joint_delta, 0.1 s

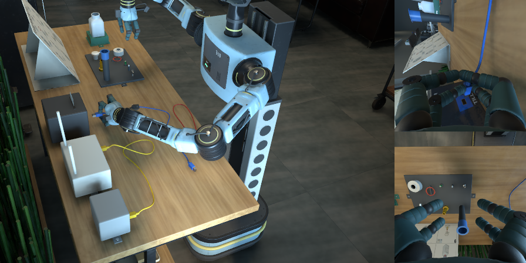R joints 106 89 -76 122 107 -114 -54, 336 -370 1040, 0 0 -100, 0 100 0, 54, tips 19 -35 118, 19 35 118, -19 35 118, -19 -36 118. L joints 66 30 -82 88 115 -25 -50, 532 -94 894, 21 -90 -38, -8 37 -93, 0, tips 19 4 109, 19 -8 109, -19 4 122, -19 26 131. Torso joints 625. Base. Camera 815 1183 1863, -37 -68 -64, -90 43 7

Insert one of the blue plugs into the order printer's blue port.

R500500500500500500500501t500500500i500500500m500500500r500500500 L483490522478516488466500t500498499i500502498m500509495r500480494
